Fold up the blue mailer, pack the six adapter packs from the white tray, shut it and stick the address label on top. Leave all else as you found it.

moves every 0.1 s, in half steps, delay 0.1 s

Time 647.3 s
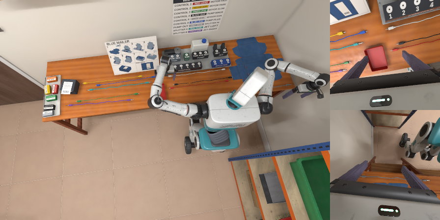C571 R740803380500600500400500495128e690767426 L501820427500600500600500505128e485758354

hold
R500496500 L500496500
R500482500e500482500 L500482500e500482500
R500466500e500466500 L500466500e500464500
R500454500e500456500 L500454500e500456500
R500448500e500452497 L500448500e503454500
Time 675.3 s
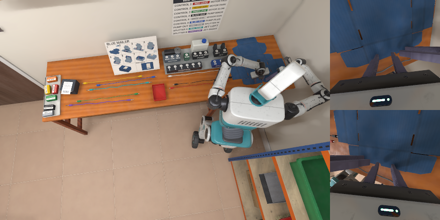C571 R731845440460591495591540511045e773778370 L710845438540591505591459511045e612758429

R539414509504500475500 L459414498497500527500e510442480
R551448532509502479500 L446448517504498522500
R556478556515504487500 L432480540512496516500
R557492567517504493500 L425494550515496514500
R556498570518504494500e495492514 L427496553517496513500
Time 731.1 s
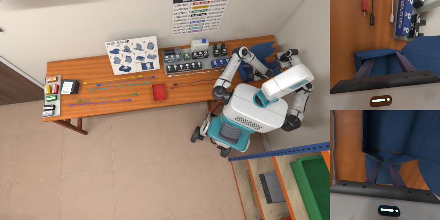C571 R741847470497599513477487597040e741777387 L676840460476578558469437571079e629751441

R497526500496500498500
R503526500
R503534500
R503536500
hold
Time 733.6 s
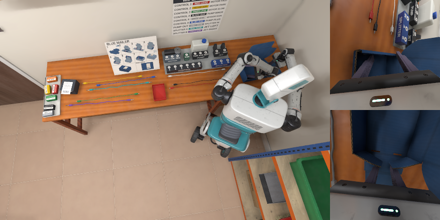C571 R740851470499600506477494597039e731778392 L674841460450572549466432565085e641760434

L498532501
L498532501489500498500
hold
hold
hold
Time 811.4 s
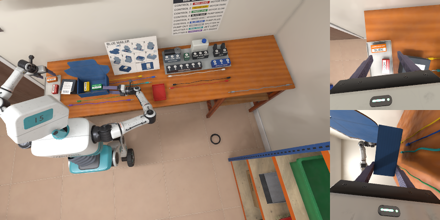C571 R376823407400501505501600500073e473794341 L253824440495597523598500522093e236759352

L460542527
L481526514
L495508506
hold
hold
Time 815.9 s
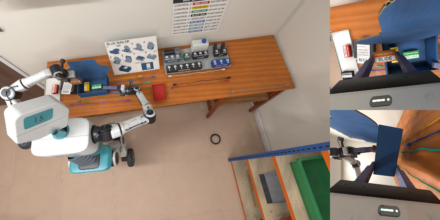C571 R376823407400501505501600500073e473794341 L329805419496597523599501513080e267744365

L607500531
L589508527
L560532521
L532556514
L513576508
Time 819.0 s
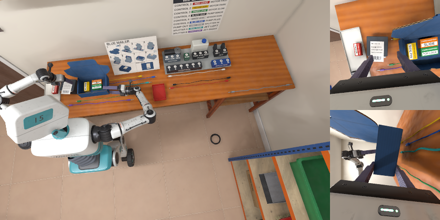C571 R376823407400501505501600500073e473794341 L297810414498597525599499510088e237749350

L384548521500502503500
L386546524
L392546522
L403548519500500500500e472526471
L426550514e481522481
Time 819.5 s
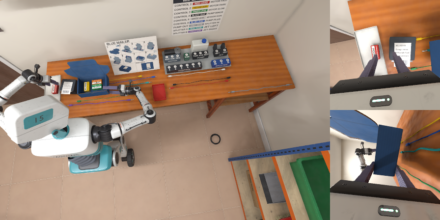C571 R376823407400501505501600500073e473794341 L267823420498597524600500509056e225759340

L450548509e489516488
L475530503e495512496
L493508500e498504497
L500500500
hold
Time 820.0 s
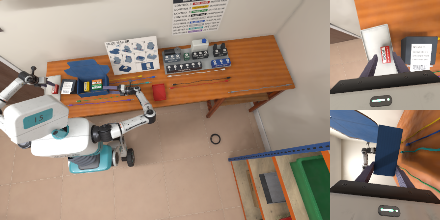C571 R376823407400501505501600500073e473794341 L257831421498597524600500509056e223761338

hold
hold
L500524497500502500500
L501548494500504500500
L501558494500504500500
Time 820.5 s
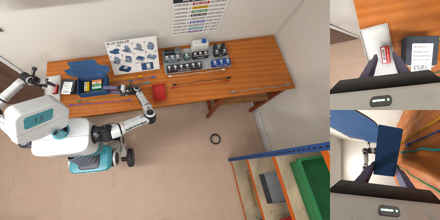C571 R376823407400501505501600500073e473794341 L257836421498597524600500508056e223763338

L502554499
L502548499
L502538499
L500520500
hold
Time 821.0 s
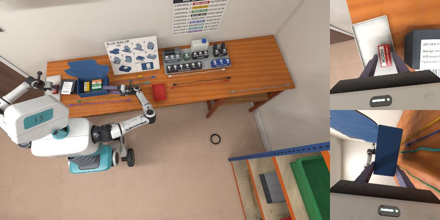C571 R376823407400501505501600500073e473794341 L258848421498597524600500507056e223767339

hold
L499500498500500500478
hold
hold
hold
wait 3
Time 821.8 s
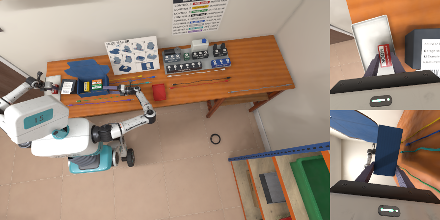C571 R376823407400501505501600500073e473794341 L257848420498597524600500507040e223767339

hold
L500468500500500500492
L500434500
L502404499
L503386500e502454493
L503380500
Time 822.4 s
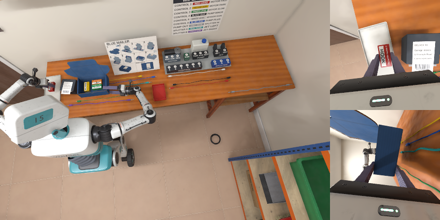C571 R376823407400501505501600500073e473794341 L258832420499597525600500507040e223763338

L509386499
L530410493
L553434491498498501500
L582460487500496500500
L604480483500496500500
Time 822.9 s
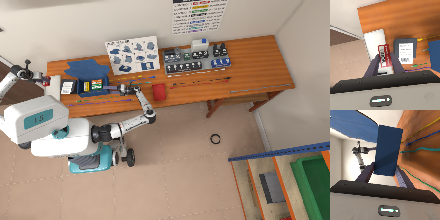C571 R376823407400501505501600500073e473794341 L269806418498597524600500508040e228751341

L618496478500496500500e541474539
L623500479500496500500e552472544
L626500482e560476548
L625500488499498498500e571480552
L625500498e581482553
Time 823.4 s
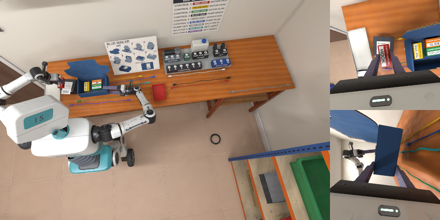C571 R376823407400501505501600500073e473794341 L299805413496597524599501511040e239746351

L625500505500498497500e591486550
L619500510
L604502510
L581512510
L560524508
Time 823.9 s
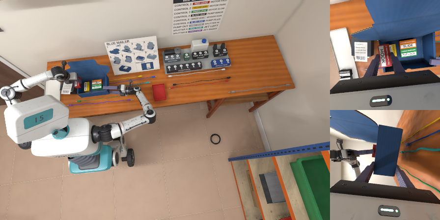C571 R376823407400501505501600500073e473794341 L332807415497597524599500513040e268743365

L534548505
L514566502
L503564500
L500548500500500500510
L500526500
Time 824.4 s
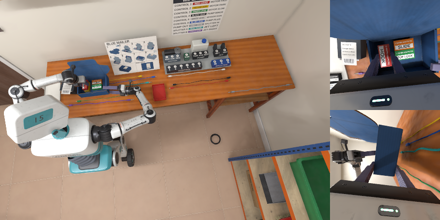C571 R376823407400501505501600500073e473794341 L337820416497597524599500513040e271748368

hold
hold
L499500498
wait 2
L500470500
L498440501
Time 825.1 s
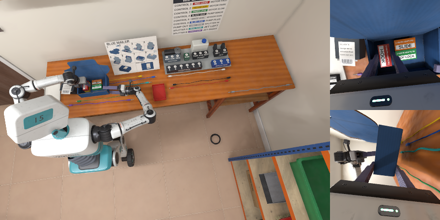C571 R376824407400501505501600500073e473794341 L337820416497597524599500513050e271749368

L489432498
L475442496
L448462493e457478479
L421484491e433488472
L399496487
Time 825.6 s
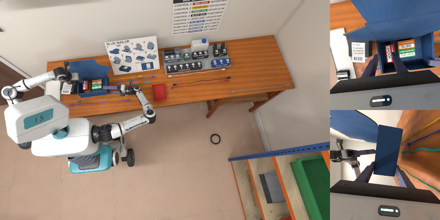C571 R376823407400501505501600500073e473794341 L326807414497597524599500512050e261743363

L385502485
L382510477500502500500
L385516465498504501500
L392526450498504501500e409522430
L400532437498504501540e415524421
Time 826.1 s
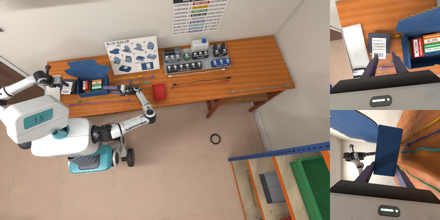C571 R376823407400501505501600500073e473794341 L295811407498597525599499510050e234748347

L403536432498504501540e419532413
L403536432498502501540e426540406
L403538432498502501540e436542398
L404536434498504501523
L411536436
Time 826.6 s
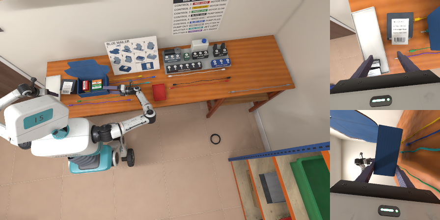C571 R376823407400501505501600500073e473794341 L271820390499597525600499507090e217757326

L421540443498502501500
L440544459
L460544472
L479528485
hold
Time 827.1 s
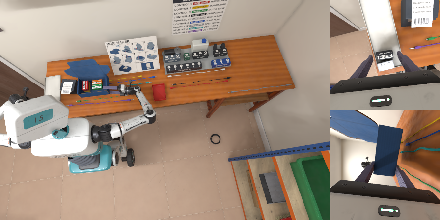C571 R376823407400501505501600500073e473794341 L254831378499597524600499505092e210768302

hold
hold
hold
L499522498
L498548497500498500500
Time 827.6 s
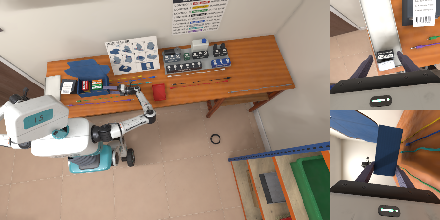C571 R376823407400501505501600500073e473794341 L254833378499597524600500505092e210768301

L498558497
L498556497
L499548498
L500536497
L500518500
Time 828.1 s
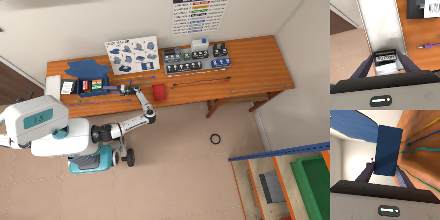C571 R376823407400501505501600500073e473794341 L253847378499597524600500506092e210770301

L500506500
hold
L500500500501500502481
hold
hold
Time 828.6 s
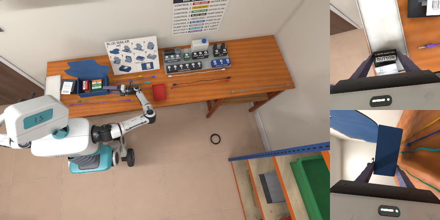C571 R376823407400501505501600500073e473794341 L253848378498597525600500506092e210771302

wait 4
L502500499500500500492
hold
hold
hold
L500466500
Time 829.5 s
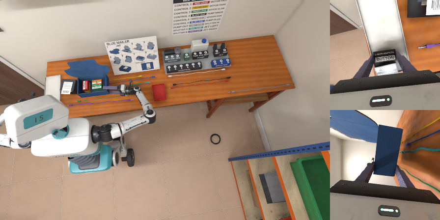C571 R376823407400501505501600500073e473794341 L253848378498597525600501506080e210771302

L500430500
L500400500
L500384500
L504380502
L510386507e507462530
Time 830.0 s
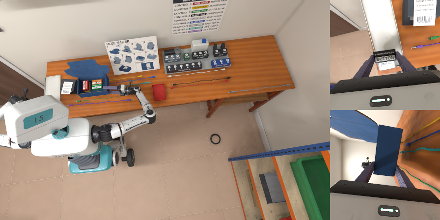C571 R376823407400501505501600500073e473794341 L253827378498597525600500506080e210768300

L528408522499498498500
L550434538
L576466553498498501500
L594486568
L604496575502498499500
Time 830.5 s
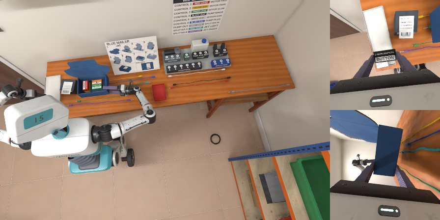C571 R376823407400501505501600500073e473794341 L264806385498597524600501508080e214756317

L607498575502496499500
L608500577e577464602
L608500577503498498500e585470592
L611500570503496498500
L615500562
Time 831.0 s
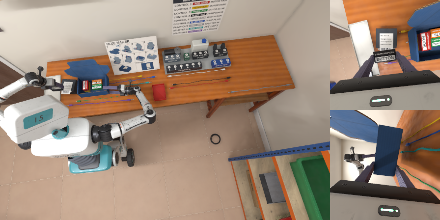C571 R376823407400501505501600500073e473794341 L297805407497597523599501511080e240744351

L621500553504498499500
L624500543
L624500538
L624498538502500499500e620496536
L620500536
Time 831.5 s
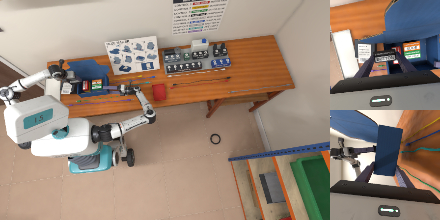C571 R376823407400501505501600500073e473794341 L330806419496597523599501512080e272743366

L612500535
L590510528
L568522522
L539546516
L516566508
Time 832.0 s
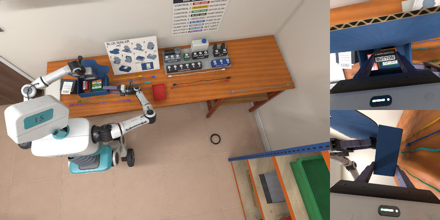C571 R376823407400501505501600500073e473794341 L355808426496597524599501513080e294746368

L502566503
L498552501500500500510
L498528501
L500508500
hold
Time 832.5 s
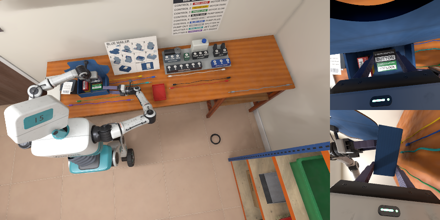C571 R376824407400501505501600499073e473794341 L357822427496597524599501512090e296754370

hold
hold
L500468500
L499440498
L489432495
L474440492
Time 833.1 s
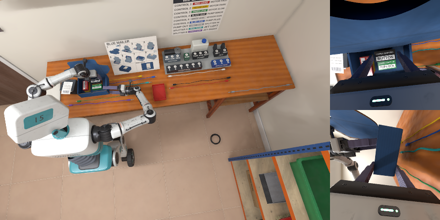C571 R376823407400501505501600499073e473794341 L357816427496597524599501512090e296751370

L447462485
L422484478
L398496473
L385500468e381486476
L380502464497500500500
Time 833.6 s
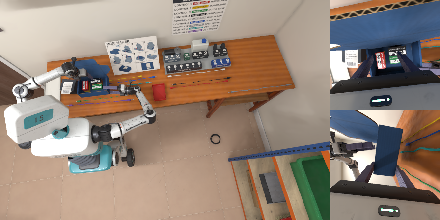C571 R376824407400501505501600499073e473794341 L336807421497597525599500512090e270744366

L381504463
L380506461494498499500
L382508457493498500500
L391514443493498500500
L401524429491498501500e414514434
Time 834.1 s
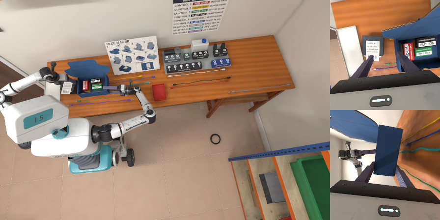C571 R376824407400501505501600499073e473794341 L304808411498598522599500513090e240746352

L407530420490496500500
L410532415490496500503
L412534413493498500500
L412534413493498500500
L413534412490498500500
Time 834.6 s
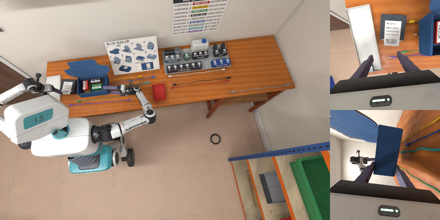C571 R376824407400501505501600499073e473794341 L279816389498599516599499515090e219755329

L415536414
L419536420493498500500
L427536427
L444542444
L463544463
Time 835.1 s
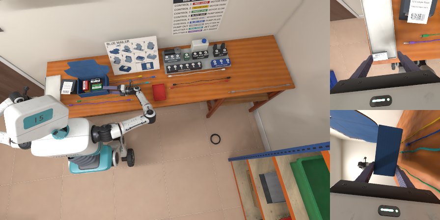C571 R376823407400501505501600499073e473794341 L259825369499599512599499517093e210765305

L481528481
hold
L500500500498500501500
hold
L500504500
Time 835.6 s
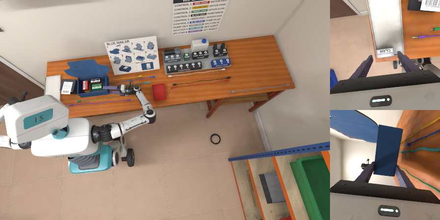C571 R376824407400501505501600499073e473794341 L254831364498599511599500517093e210769297

L499524498
L499546498500502500500
L500556500
L500556500
L500546500500500500500
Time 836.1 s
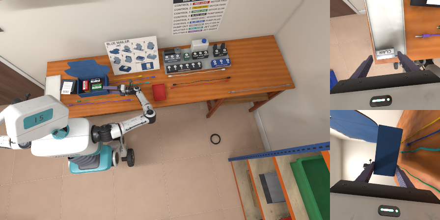C571 R376823407400501505501600500073e473794341 L254840364498599510599500516093e210770297

L500536500
L500520500
hold
hold
L500498500500500500481
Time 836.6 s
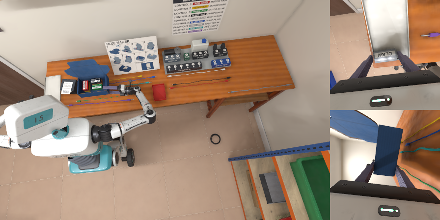C571 R376823407400501505501600500073e473794341 L254848364498599510599500516093e210771298

hold
hold
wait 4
L500500500500500500492
hold
hold
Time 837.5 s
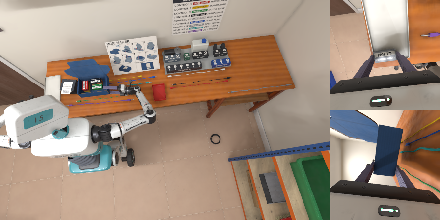C571 R376823407400501505501600499073e473794341 L254847364498599510599500516080e210771298

L500470500
L500434500
L500406500
L501390502
L504384502
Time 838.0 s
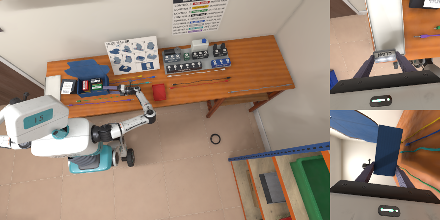C571 R376823407400501505501600499073e473794341 L254828364498599511599500516080e210769298

L506386505e504466529
L520406520e507454547
L537432537
L560460558
L578480572500502500500
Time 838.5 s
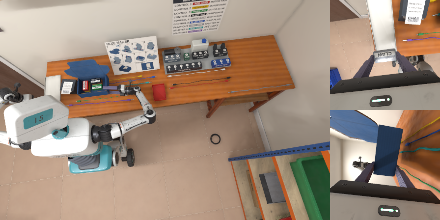C571 R376824407400501505501600499073e473794341 L262806372498600509599501516080e213757313

L587494582
L589500588e556460603
L592502589503502498500e565462596
L592500589
L593500586
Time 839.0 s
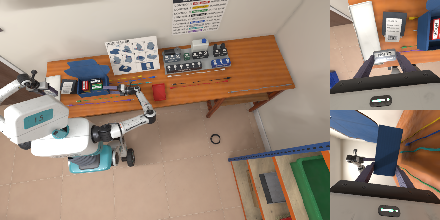C571 R376824407400501505501600499073e473794341 L287805395498600509599501514080e230746342

L596502584502502499500
L602502572
L612500555504502499500
L619500534e597488551
L623500522e600488541
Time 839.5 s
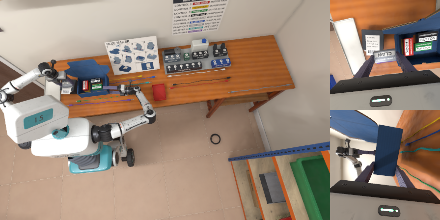C571 R376824407400502505501600499073e473794341 L313806411498600509599501513080e251745359

L625500515e605494535
L624500513e611500530
L617500511e610502521
L607502511e603506512
L586512509
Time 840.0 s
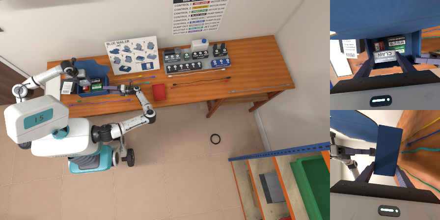C571 R376824407400501505501600499073e473794341 L346806414498600509599501513080e281743367

L565526507
L536548506
L514566502
L503564500
L498550501500500500510
